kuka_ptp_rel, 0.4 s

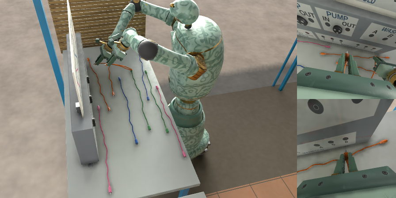R joints 113 27 -121 97 -138 56 -116, 630 -109 104, 62 12 -77, 19 -98 0, 12. L joints 135 18 -115 111 -128 87 -101, 536 73 237, 63 12 -77, 18 -98 0, 12. Torso joints 296. Base. Camera 419 1274 1157, -7 -70 -71, -100 7 3

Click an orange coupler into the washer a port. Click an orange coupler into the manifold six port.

R: PTP_REL {A1 -2.16, A2 -1.40, A3 0.02, A4 -3.64, A5 0.19, A6 -1.77, A7 -0.48}
R: GRIP(0.0)
L: PTP_REL {A1 -0.35, A2 -0.01, A3 -0.24, A4 -0.91, A5 0.01, A6 -0.50, A7 -0.53}
L: GRIP(0.0)
